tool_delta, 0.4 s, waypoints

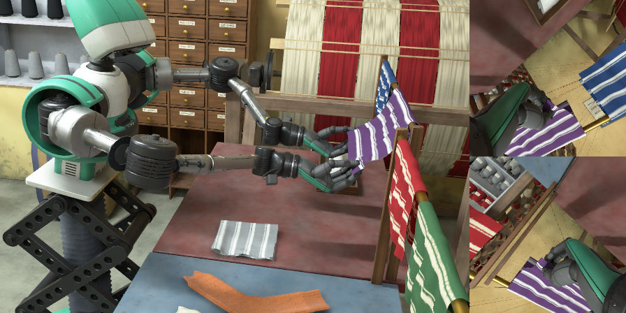R 300 470 1088, 82 -55 -15, 54 84 -10, 0, tips 15 43 122, 21 55 125, 4 52 124, -13 51 122, -27 53 110. L 342 467 1316, 83 -53 -15, -52 -85 9, 0, tips 15 -44 122, 22 -55 125, 4 -54 124, -13 -51 122, -27 -53 109. Base. Camera 1513, 1 39 92, 100 -3 0

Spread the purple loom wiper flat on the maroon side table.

R502431495484500501501t501505498i499496499m500499500r500500500l500500500 L502568497517501500501t500496498i499504499m500501500r500500500l500499500 B500500500
